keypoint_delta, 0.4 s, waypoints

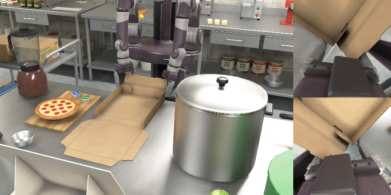R -111 769 1710, 9 99 -13, -89 2 -46, 94. L 116 776 1628, -25 97 -7, -8 5 100, 94. Base. Camera 1681, 0 45 89, 100 -1 0

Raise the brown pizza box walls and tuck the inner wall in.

R489494483537476499526516536 L468492497494498499560513515 B500500500
